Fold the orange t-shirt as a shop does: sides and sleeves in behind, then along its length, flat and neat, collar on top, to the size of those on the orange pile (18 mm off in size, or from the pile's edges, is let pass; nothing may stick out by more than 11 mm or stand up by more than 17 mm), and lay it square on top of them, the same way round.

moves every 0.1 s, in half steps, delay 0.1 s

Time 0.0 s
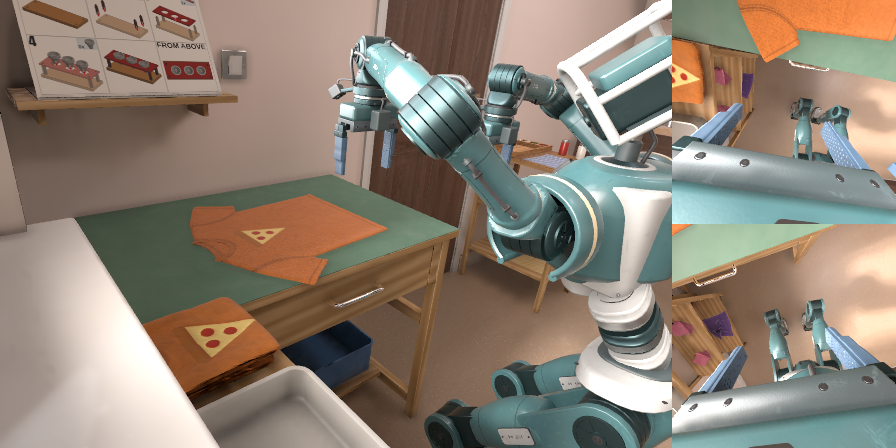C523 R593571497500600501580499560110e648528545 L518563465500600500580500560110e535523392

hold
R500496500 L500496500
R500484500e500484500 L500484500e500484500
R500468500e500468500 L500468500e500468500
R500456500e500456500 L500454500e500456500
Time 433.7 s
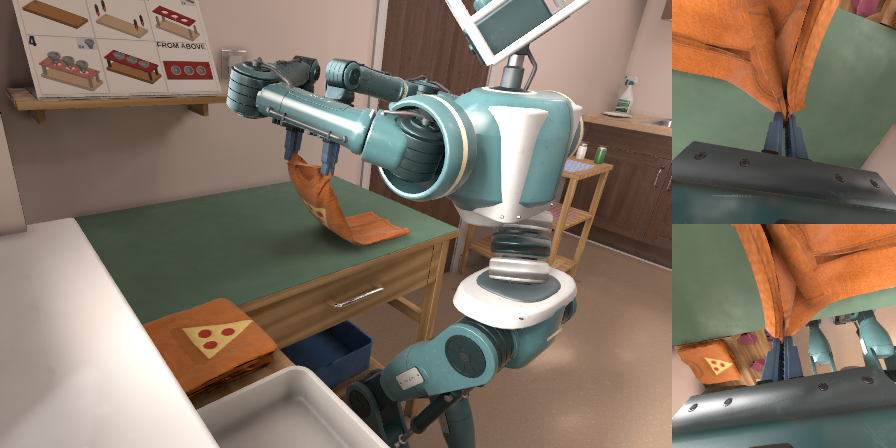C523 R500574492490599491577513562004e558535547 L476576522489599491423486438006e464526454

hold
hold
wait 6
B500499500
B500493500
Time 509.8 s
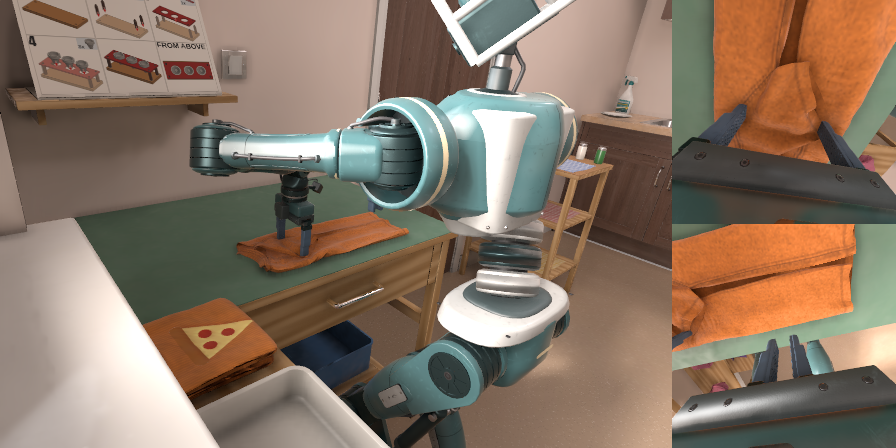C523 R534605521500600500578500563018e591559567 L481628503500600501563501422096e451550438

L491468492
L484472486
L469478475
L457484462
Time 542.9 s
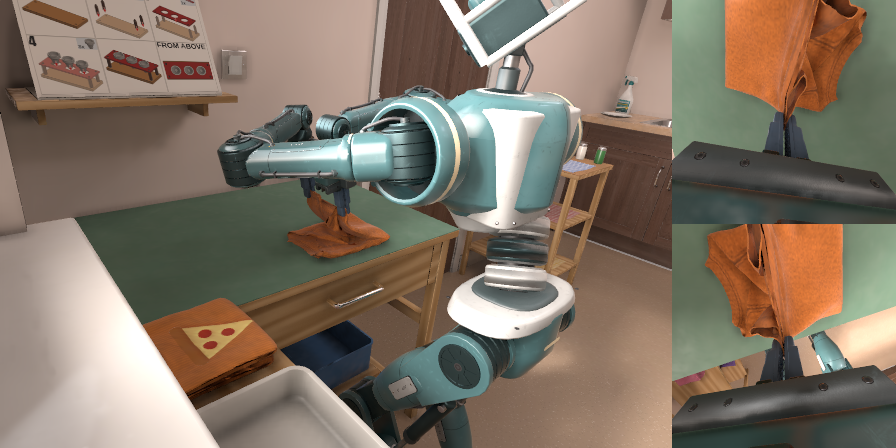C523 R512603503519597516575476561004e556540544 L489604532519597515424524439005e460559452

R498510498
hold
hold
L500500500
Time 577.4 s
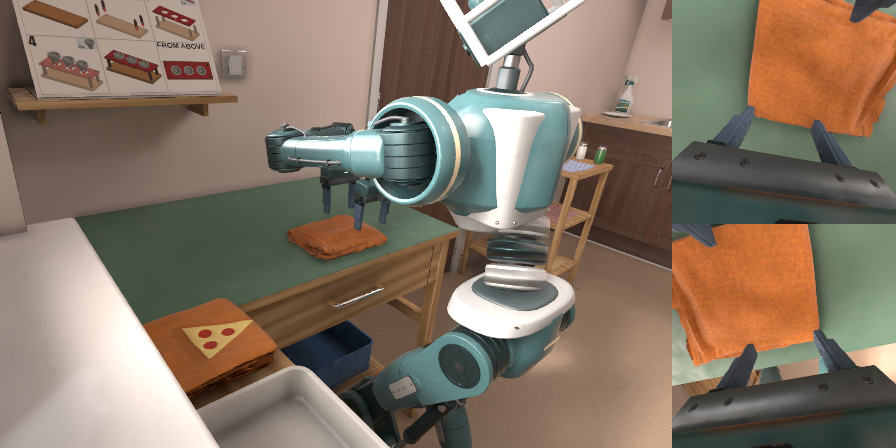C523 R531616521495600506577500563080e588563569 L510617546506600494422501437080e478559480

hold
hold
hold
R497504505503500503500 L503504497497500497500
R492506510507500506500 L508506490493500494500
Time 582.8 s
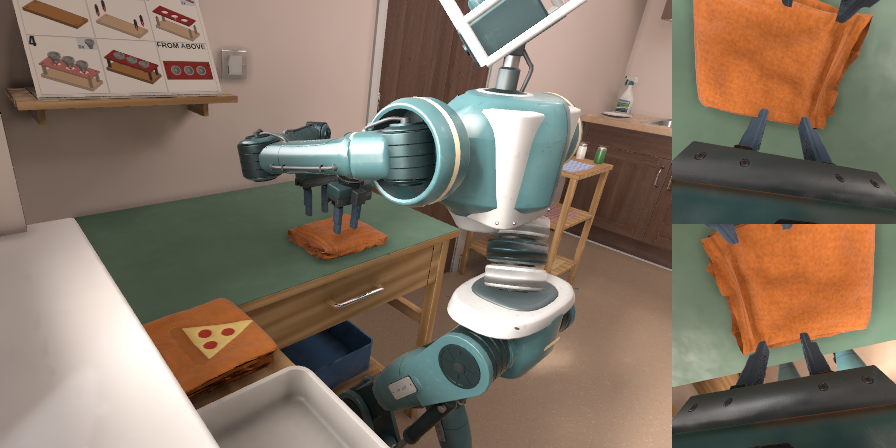C523 R513615506498600507578497563045e567562554 L493616531507600495422502437044e466559464

R467508462508502481500 L458510477517498487500
R470512467508500481500 L461512479517500487500
R475514474505500485500 L467514483514500491500
R480512479504500489500 L472512486512500492500
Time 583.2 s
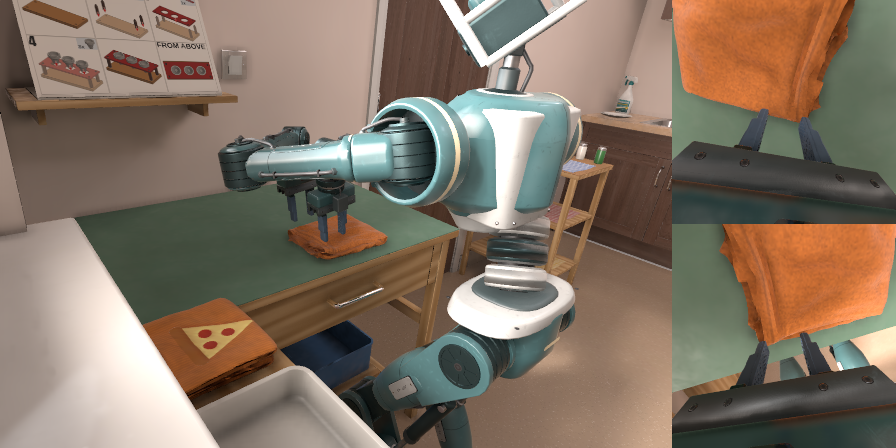C523 R506617498512599512577483562045e556561540 L484618527514599507423516438044e460561450

R484510486504500491500 L482510488508500493500
R490508490504500493500 L488508491505500495500
hold
R498502500 L498502500502500498500
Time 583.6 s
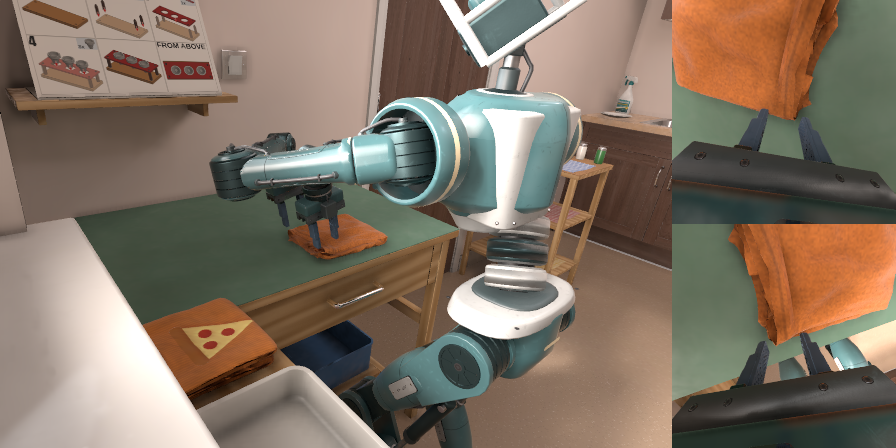C523 R502619495520597515576475561045e551561531 L480620524519597514424523439044e459562443

hold
hold
R500506498 L500506500
R498512500 L498512500
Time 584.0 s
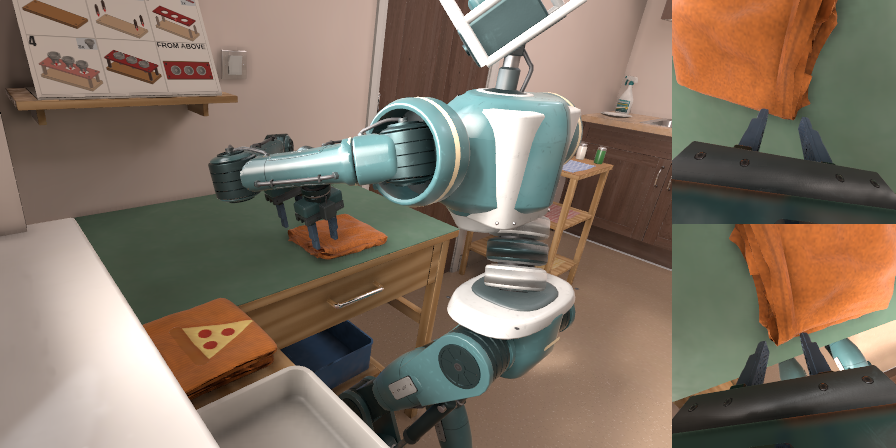C523 R502619495520597515575475561045e551561531 L479620524520597515425525439044e459563442

R498518500 L498518498500500502500
R498520500 L498520498
R498520500500498502500 L500520498
R500520500 L498518500
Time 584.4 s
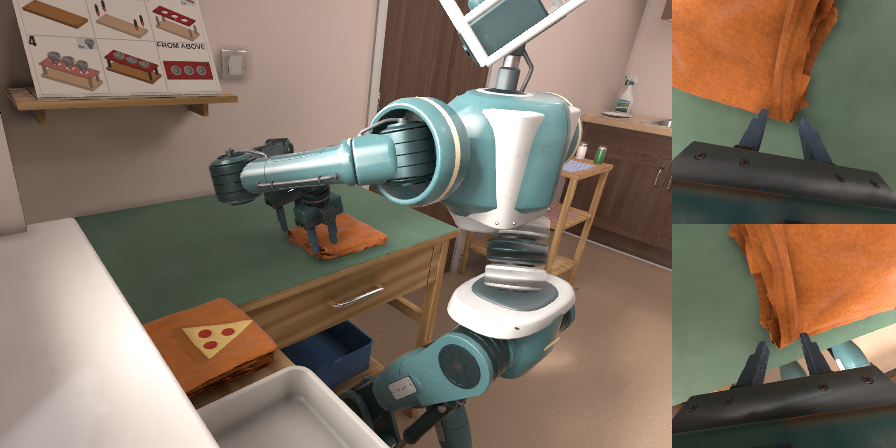C523 R502622495520597515575475561045e551563530 L479623523519597514424524439044e459564442

R500518500 L500516502
R500516500 L500516502
R500510500 L502512500
R502508500 L502508500
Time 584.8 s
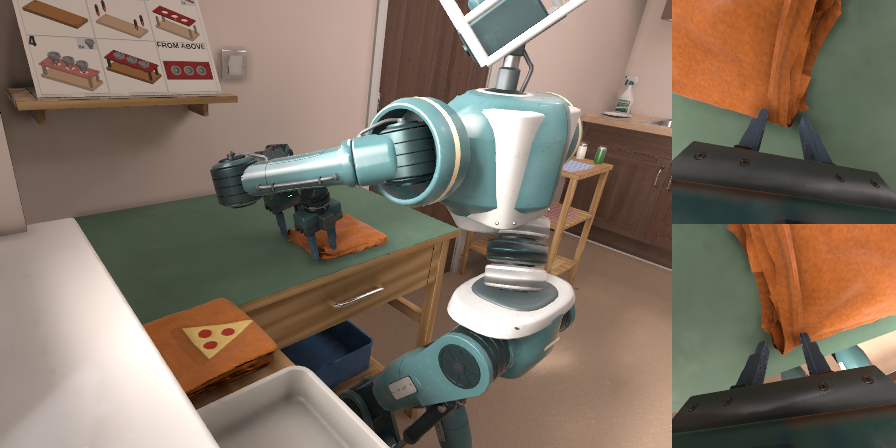C523 R502626495519597515575476561045e551565529 L479627524519597515424524439044e460565442

hold
hold
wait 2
R500502500 L500502500
R500504502 L500506500
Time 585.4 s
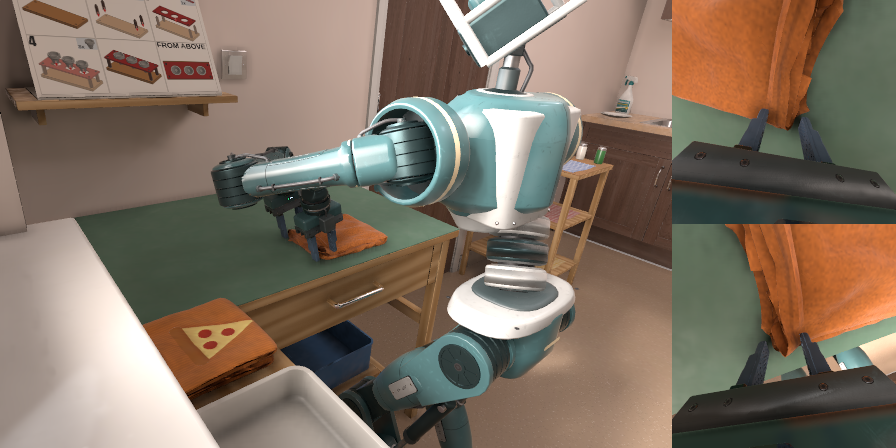C523 R502627495519597515575476561045e552565530 L479628524519597515424524439044e460566442

R502506502 L500508500
R502506502 L502508500
R502506500 L502506500
R502506500 L502508500
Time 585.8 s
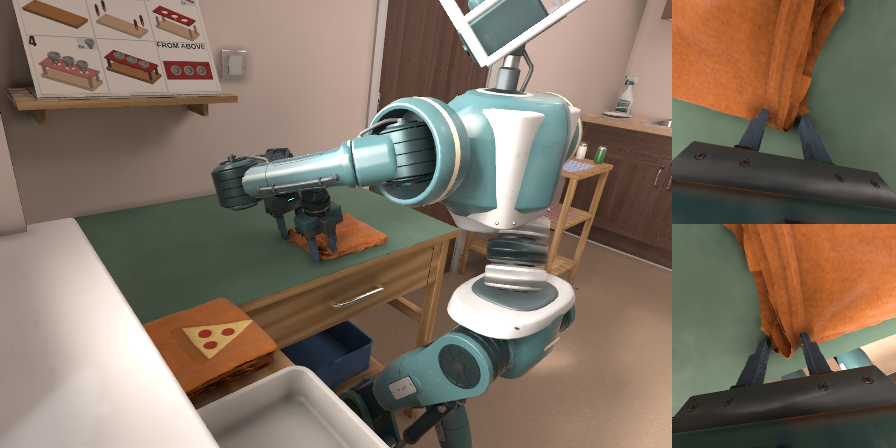C523 R502628495519597515575476561045e552566530 L479629524519597515424524439044e460567442

R502506500
R502508502
hold
R500506502
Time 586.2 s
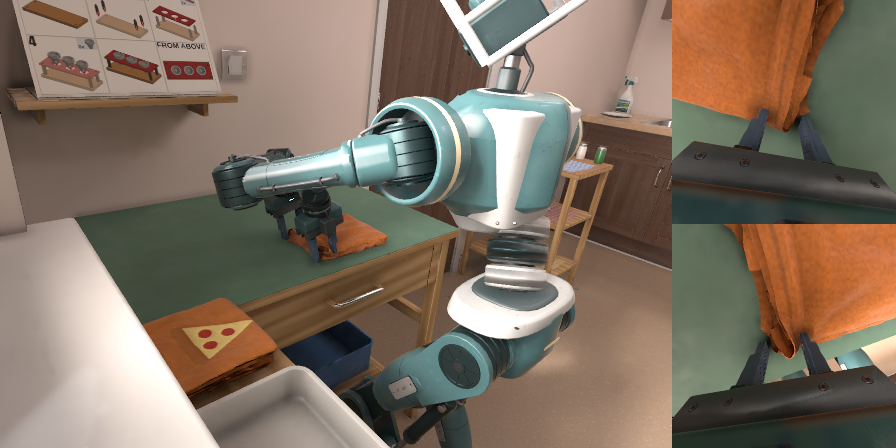C523 R502629495518597515575476561044e552566530 L479629524518597515424523439044e460567442

hold
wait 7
R502506502500502498489 L502506500500498498490
hold
L502506500
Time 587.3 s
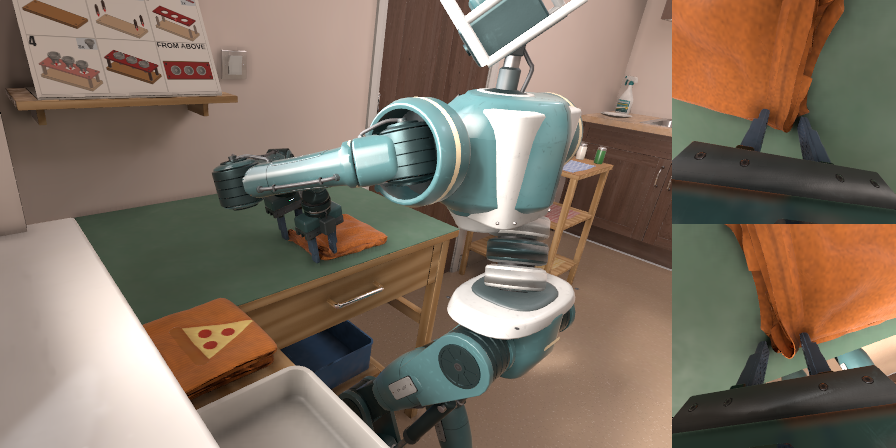C523 R502629495518597515576476561041e552566530 L479629524518597515425523438036e460567442

R502504502 L502506502500500498497
hold
hold
R502506502
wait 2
L502508500500502500503
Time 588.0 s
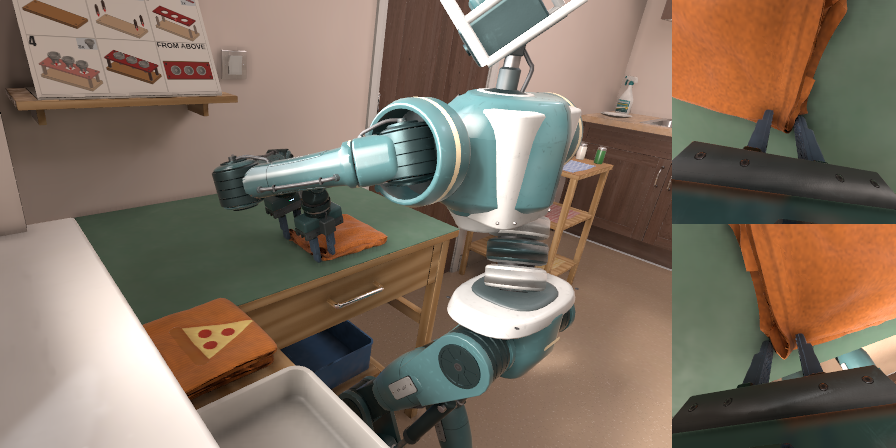C523 R502629495519597515576476561033e552566530 L479629524519597515425524438031e460567442

hold
L500506500500500500500
L498508500500500500497
hold
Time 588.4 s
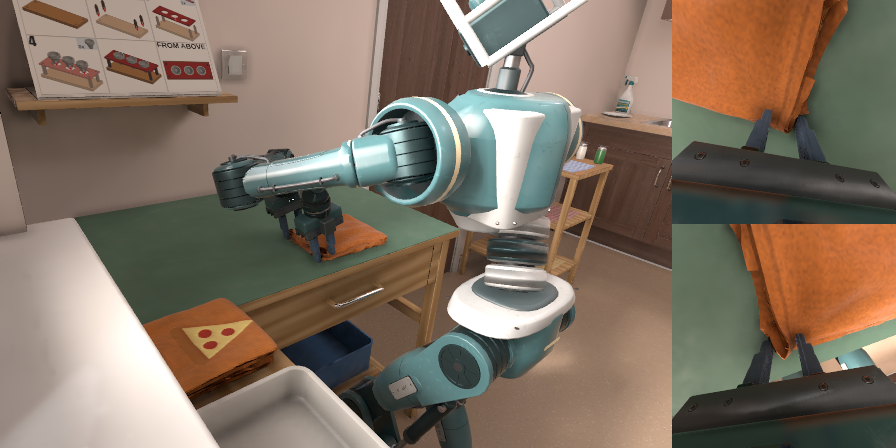C523 R502629495518597515576476561033e552566530 L480629524518597515425524439034e460567443

hold
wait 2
R502506502500500498490 L500506500500500498492
hold
L500506500
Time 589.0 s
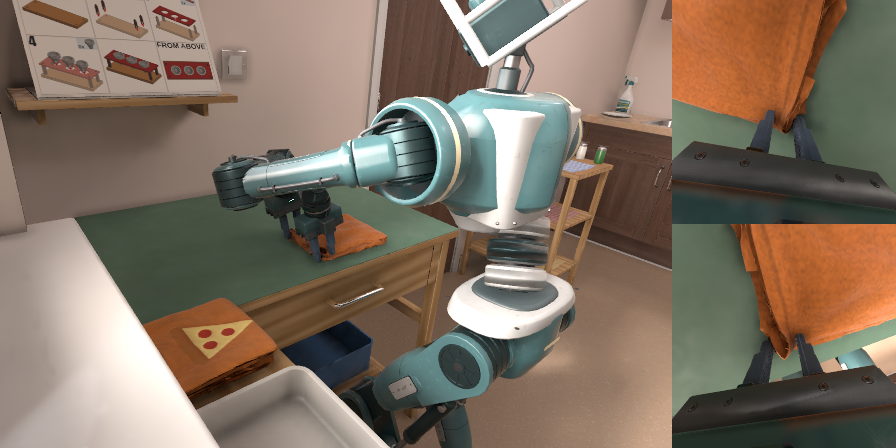C523 R502629495518597515576476561033e552566530 L480630524519597515425524439024e460567442

hold
R500504500500500500497 L500506500
L500508500
R500504500
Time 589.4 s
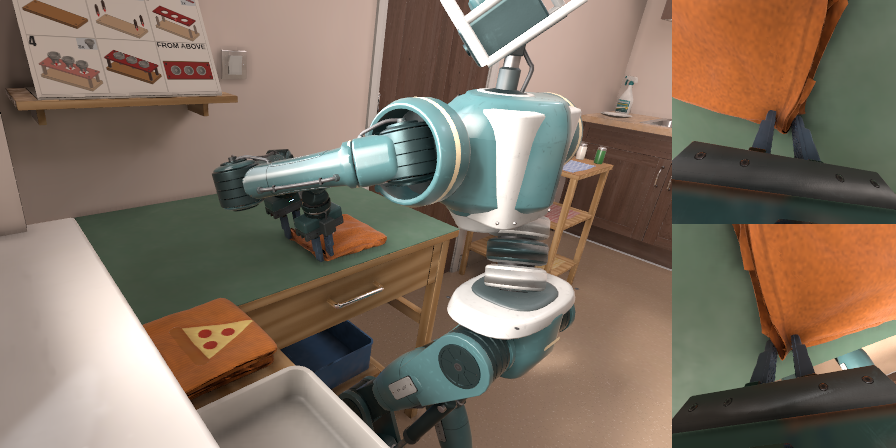C523 R502629495519597515576476561021e552566530 L480630524519597515425524439024e460567442

R500506500
hold
hold
hold
L500506500
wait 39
R500506500500500500494 L500506500500500500491
L500508500
hold
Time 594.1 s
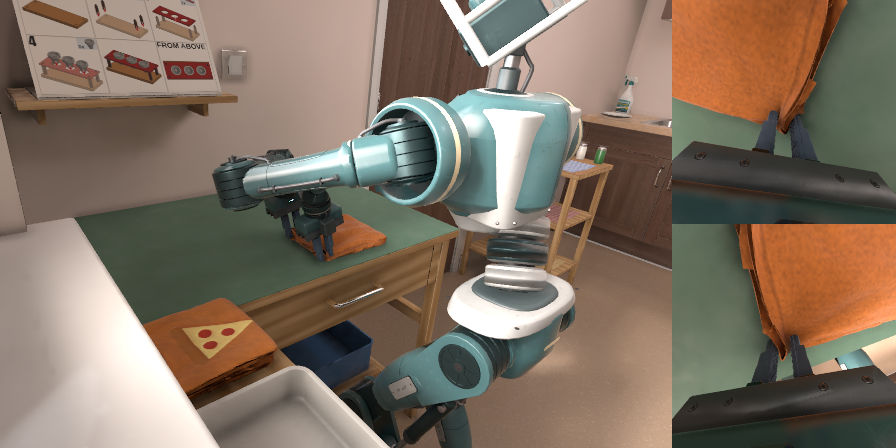C523 R502629495519597516576475561017e552566530 L480629524519597515425524439016e460567442

hold
hold
L498508498
R498504500
hold
hold
R500506500
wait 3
R498506500498500500492 L498508498498500502492
R498506500498500500492 L498508498498500502492
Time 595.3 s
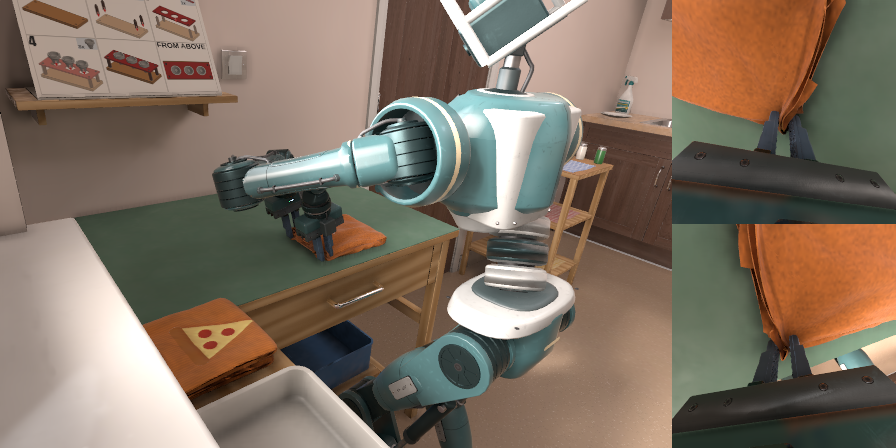C523 R502629495519597516576475561016e552566530 L480630524519597516425525439016e460567442

R500506500498500500494 L498510498498500500493
R500506500500500500495 L498510498498500500495
hold
hold
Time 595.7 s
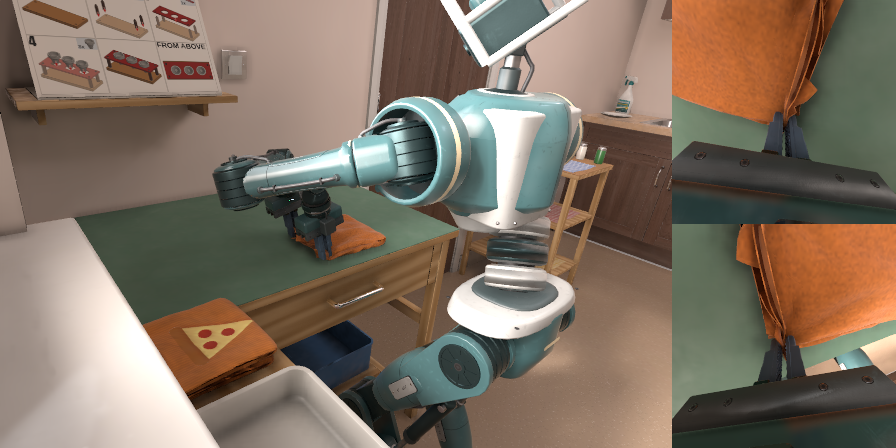C523 R502629495519597516576475561008e552566529 L480629524519597516425525439006e460567442

hold
R498506498 L497510495
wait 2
L498508498
hold
R498504500 L498510498
hold
R498506500
L498508498
